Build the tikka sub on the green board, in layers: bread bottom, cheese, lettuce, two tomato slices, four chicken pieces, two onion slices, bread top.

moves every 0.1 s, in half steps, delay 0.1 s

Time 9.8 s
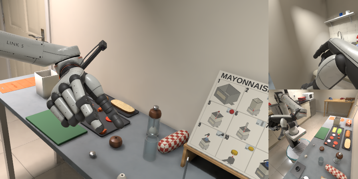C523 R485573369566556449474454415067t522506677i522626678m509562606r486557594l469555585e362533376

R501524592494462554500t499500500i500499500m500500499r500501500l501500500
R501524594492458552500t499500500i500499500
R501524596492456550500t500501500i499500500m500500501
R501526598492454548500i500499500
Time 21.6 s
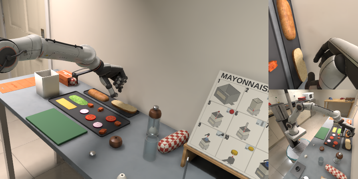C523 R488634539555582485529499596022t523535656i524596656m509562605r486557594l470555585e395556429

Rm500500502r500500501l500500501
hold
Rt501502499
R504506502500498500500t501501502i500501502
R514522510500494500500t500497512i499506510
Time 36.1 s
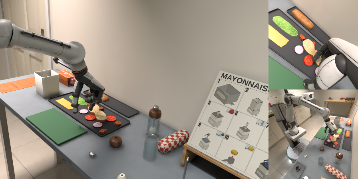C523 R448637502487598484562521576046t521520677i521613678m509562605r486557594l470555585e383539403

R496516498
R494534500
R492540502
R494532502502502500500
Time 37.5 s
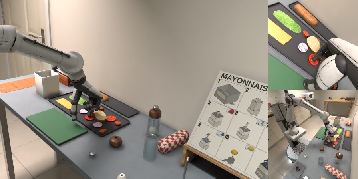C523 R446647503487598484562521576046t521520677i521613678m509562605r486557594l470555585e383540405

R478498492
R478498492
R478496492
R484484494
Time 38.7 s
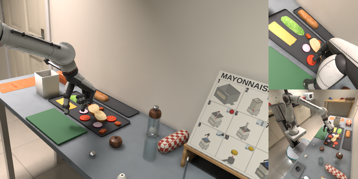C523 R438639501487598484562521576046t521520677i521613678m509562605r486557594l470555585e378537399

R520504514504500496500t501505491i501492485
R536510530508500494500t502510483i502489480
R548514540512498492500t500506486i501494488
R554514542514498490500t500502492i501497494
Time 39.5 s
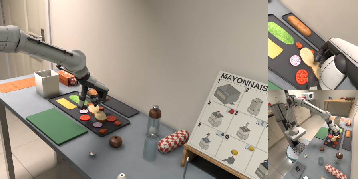C523 R455644515496600495563506578028t523533656i523601658m509562605r486557594l470555585e386542409

R522532518508500494500
R506536504t500500499
R500536498
R500532498
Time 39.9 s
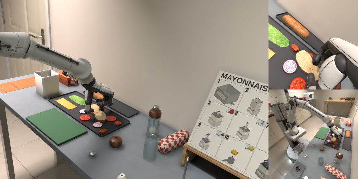C523 R461651520500600500562500578026t524534655i523600656m509562605r486557594l470555585e390545414

R500524498
R500516496
hold
hold
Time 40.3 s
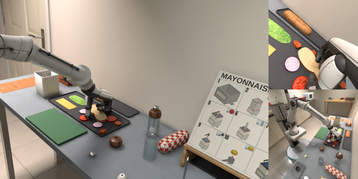C523 R461657521500600501562499578026t523534655i523600656m509562605r486557594l470555585e391546416

hold
Rt500504500i500498500
Rt501509500i501492500
Rt501512500i501489500
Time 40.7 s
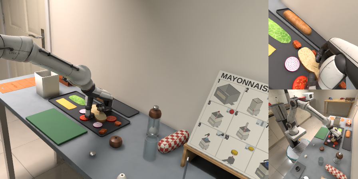C523 R462657520500600501562499578025t523534655i524599656m509562605r486557594l470555585e391546416

R498502498t500504500i500496500
Rt500500499m500500498r499500498l500501498
Rt500500498i500499499m500499495r500500496l501500496
Rt501501499r500500496l501501496
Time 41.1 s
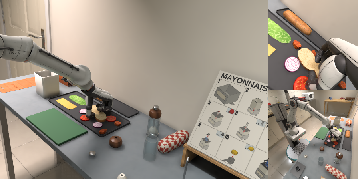C523 R461657521500600501562499578015t524541655i524593656m509562605r486557594l470555584e391546416

Rt501502500m500500495r500500496l501501496
Ri500498500m500500496r500500496l500501497
Rm500500496r500501496l500501497
Rm500501497l500501497
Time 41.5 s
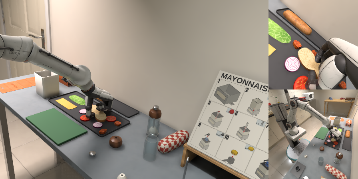C523 R461657521500600501562499578014t524541654i525592655m509561598r486557588l470557579e391546416

Rt500503499i500497499m500501497r499501498
Rt501505499i501496499m500501497r499501497l500501498
Rt501505499i501496499m500501496r500501497l500501497
Rt501505499r500501497
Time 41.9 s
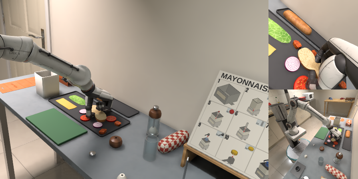C523 R461657521500600501562499578012t524543654i525590655m509562594r486558584l469558576e391546416

Ri500497499m500501497r500501497l500501498
Rr500502498
Rt500504499i500497499
Ri500497500m500500499r499502499
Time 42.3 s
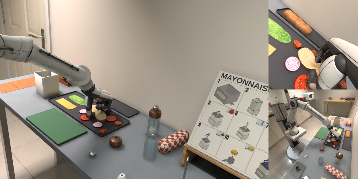C523 R461657520500600501562499578009t524545653i525588655m509564590r486560580l469559573e391546416

R498496498
R498494498i500497500
R500490498t501503500
R500486496t501503500
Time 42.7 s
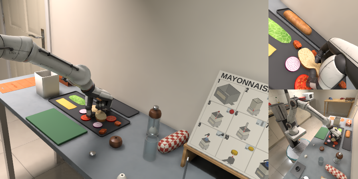C523 R461657521500600501562499578007t524547653i525586655m509564589r485561580l469560573e391546416

R500482496i501497499
R500480498t500503499
R500476498t500503499
R498472498i500497499
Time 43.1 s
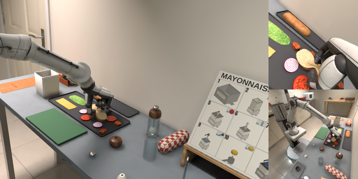C523 R461653520500600501562499578005t525548654i526585655m509564589r485561580l469560573e390545414

R500470498t500503499
R500468498
R500470498
R498474498t500503500
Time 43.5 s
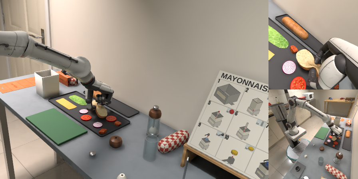C523 R461647520501600501562499578004t524549653i526584655m509564589r485561580l469560573e389544413

R500484498
hold
Rt501503499i501497500
hold
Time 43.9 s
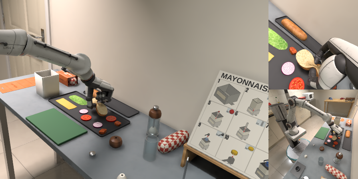C523 R461645520500600501562499578003t524550654i526584655m509564589r485561580l469560573e389544412

Rt501503499
Rt501504499i500497499
R496494496
R488482490i500497499
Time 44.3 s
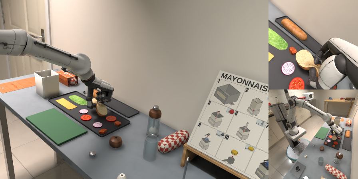C523 R461645520500600501562499578001t525551654i526583656m509564589r485561580l469560573e389544412

R474470480i500497499
R454468468500494500500
R436476456500490500500t500504499
R428486450500486500500i500497499
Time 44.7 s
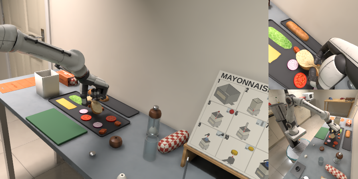C523 R454639516501600501560499580001t525551654i526582656m509564589r485561580l469560573e384540406

R422494446498484502500
R420500446498484502500
R422502446500484502500i501496499
R422506446498486502500
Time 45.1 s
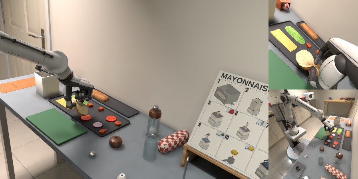C523 R437638504502600502551498586000t524552654i526582656m509564589r485561580l469560573e374535393

R428508450498488502500
R434518456498488504500t500504498
R448526464498490504500
R468536478
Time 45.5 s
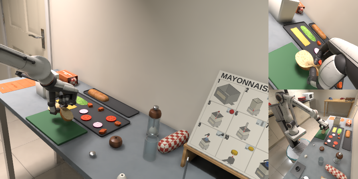C523 R422641494501600502543498590000t524552654i526581656m509564589r485561580l469560573e367533381

R486540490500498502500i500496499
R496540496500498502500
R500536498t501504499
R500528498
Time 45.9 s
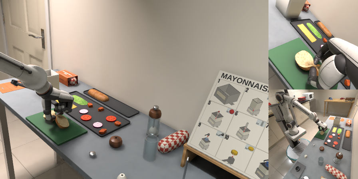C523 R418650492501600501541499591000t524553654i526580656m509564589r485561580l469560573e367533381

R500518498
R500508498
Rm500500501
Rt500503499i500497499m500500502r500499501l501499501
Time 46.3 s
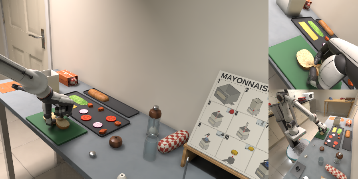C523 R418654492500600501541499591000t524553654i526580656m509564589r485561580l469560573e368533384

Rm500499503r500499502l501499502
Ri500498499m500499503r500499503l501499503
Rt501502499m500499503
R500500498m500500503r500499502l501499502
R500502500m500500503r500499502l501499502
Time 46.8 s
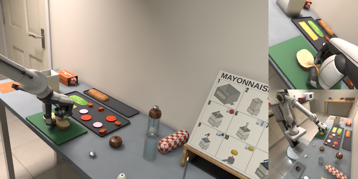C523 R418654492500600501541499591000t524553654i526581657m509562593r485560583l469558575e368533383

hold
Rt501503499i501496499m499500500r500501500l501500500
Rt501504499i501496498m500500498r500501498l500501498
Rm500501497r500501497
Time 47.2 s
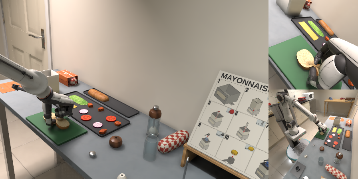C523 R418654493500600501541499591000t525553654i526581657m509562595r486559585l470557577e368533384

Rt500502500i500499500m500500499r500500499
R500498498t499491506i498509506m500500503r500499503l501498503
R500496498t495479510i496522510m500496507r500497508l500499505
Rt496476509i496524508m500499510r500500506l500499505
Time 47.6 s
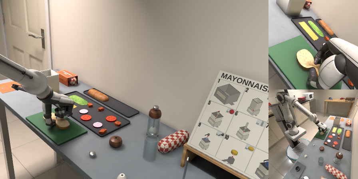C523 R418654493500600501541499591005t524548658i525586660m509562595r486559585l469557577e368533384

R500500498t499480506i496522506m500501509r500501505l500500504
R498506498t501485503i497517504r500500503
R496504498t500488503i498512503l501500502
R496498496t501491501r500499502l501500502
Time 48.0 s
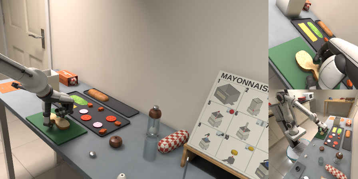C523 R418652493501600502541498591038t521526665i521609667m509562606r486558592l469556582e368533383

R496490496t499494501l501499502
R498478498t497497500i500501500
R500464498t499504500i501495499
R502460498t501506500i501493499
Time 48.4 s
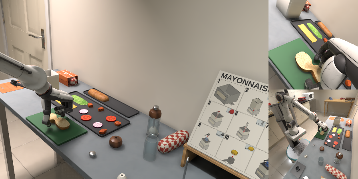C523 R418649493500600501541499591048t519519666i520614668m509562606r486557594l470556584e367533381

R502462498i501494499
R500466500
R500474498
R500488498
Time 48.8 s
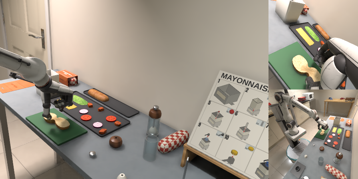C523 R418641493500600502541499591038t521525666i521608667m509562606r486557594l470556585e365533377

hold
hold
R502494526496506496500t502505491i502495491
R504488554494512490500
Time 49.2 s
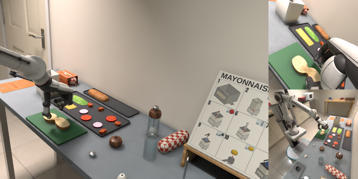C523 R418640493500600501541499591038t521526666i521607667m509562606r486557594l470556585e365533377

R504488574494514488500t502504491i502496492
R506488584494516486500t500501501i500499500m500500499
R507488594492520484500t500505500i500495499m500500497r500500497l500500498
R507492606492522482500t500501501i500499500m500499500r500499500l501500500
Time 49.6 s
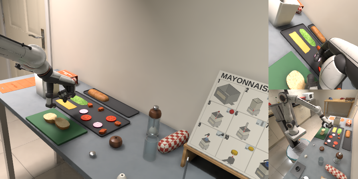C523 R419638510509599494551501586030t523531658i523601658m509562605r486557594l470555584e369534389

R505498610490520482500t500504499i501496497m500500498r500500498l501500499
R505506610490520482500t501499497i500502499m500500501r500500501l500500501
R505508594492518484500r500500501l500500501
R504508576492516486500t500498498
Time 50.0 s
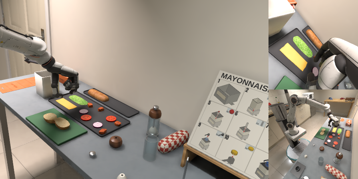C523 R422638533518597483565501576025t523534656i524599656m509562604r486557593l470555584e373542415

R502506552496510490500
R500504524
R500498502502500498500
hold
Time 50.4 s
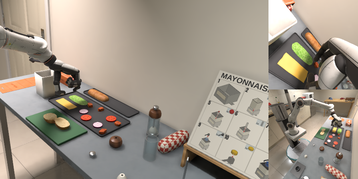C523 R423639542522595478570500572027t523532655i523600656m509562605r486557594l470555585e373551430

hold
R494514502508504506500
R490530504516512514500
R488544506524516520500
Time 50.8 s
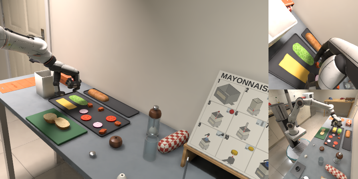C523 R421642543519597482571499570028t523532655i523601656m509562605r486557594l470555585e373550430

R486552508528518522500
R486552506524516520500
R490548502518512514500
R494532500510506508500
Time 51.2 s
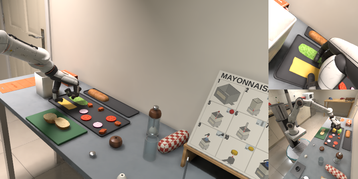C523 R418653546503600498580499560028t523532655i523601656m509562605r486557594l470555585e374550429

R498518498
R500506498
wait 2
Rt501508500i500495500
Rt501514500i501489500
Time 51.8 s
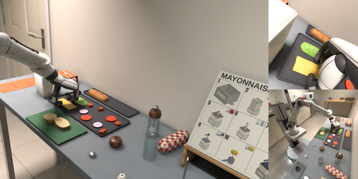C523 R417657546500600501581499559028t523532654i523600656m509562605r486557594l470555585e375551430

Ri501488500
Rt501508500i502488500
Rt500499500i501488500
Rt500496500i500498499
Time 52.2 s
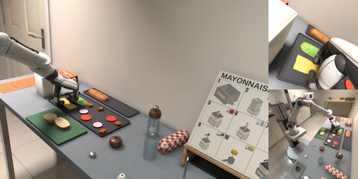C523 R417657546500600501581499559010t524544654i525589657m509562605r486557594l470555585e375551429

Rt501501499i501496498m500500496r500501496l500501497
Rt501506499i501495498r500500496l501501496
R500498496i501494498m500500495r500500496
R500494498t501505499i501495498m500500495r500500496l501501496
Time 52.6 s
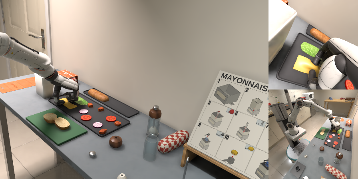C523 R417657546500600501581499559006t524545653i526582655m509562602r486557591l470556582e375551430

R500488498t500504499m500500496r500500496
R500484498t500504499i500497499m500500496r500501496l500501497
R500482498t500504499i500497499m500500496r500501496l500501497
R500480498t500504499i500496500m500500496r499501496l500501497
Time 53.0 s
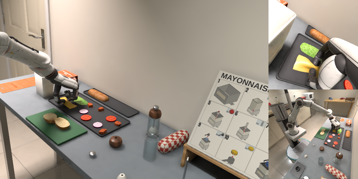C523 R417655546500600501581499559000t525549653i527579654m509562596r486557586l470557577e375550429

R498476496t500504499m500500496r499501496l500501497
R498472490t501505499i501496500m500501496l500501497
R500466486t501505499i501496499r500502498
R502462480t501506499i501496499m500502498
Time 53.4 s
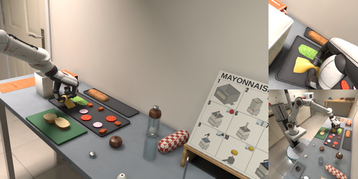C523 R417651546501600501581499559000t524550653i527577655m509562591r486559581l469559573e374549427

R500470482i500496499r500502499
R500484490
Rt501504499i500497500
Rt500503499i500498500m500499502r500500501l501500501
